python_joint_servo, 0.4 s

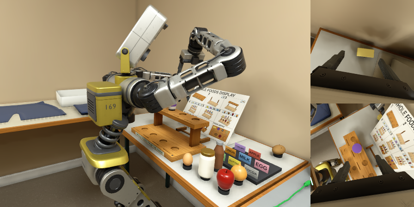R joints 126 40 -83 105 -53 80 -2, 363 -50 385, 13 48 -87, 97 -26 0, 76. L joints 96 38 -102 66 -99 62 37, 659 284 128, 47 4 -88, 9 -100 0, 101. Torso joints 338. Base. Camera -331 -823 462, 53 81 -24, 84 -54 3
right.servo_j([2.199, 0.707, -1.447, 1.829, -0.919, 1.402, -0.034])
right.gripper.move(0.076)
left.servo_j([1.683, 0.658, -1.777, 1.147, -1.722, 1.074, 0.653])
left.gripper.move(0.101)
torso.move(0.338)
base.move(0.000, 0.000, 0.000)

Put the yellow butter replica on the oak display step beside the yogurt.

right.servo_j([2.199, 0.709, -1.448, 1.832, -0.919, 1.400, -0.033])
left.servo_j([1.575, 0.573, -1.814, 1.099, -1.845, 0.972, 0.848])
